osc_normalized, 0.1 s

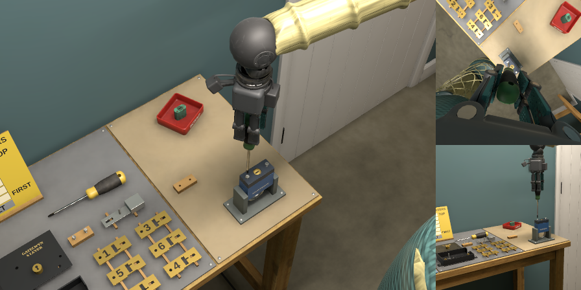R 516 239 305, 0 -1 -100, 79 -61 1, 31. Camera -180 530 1262, 57 -18 -80, -31 -95 0

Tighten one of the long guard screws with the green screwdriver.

[0.002, 0.001, -0.003, -0.001, 0.003, 0.339, 0.70]
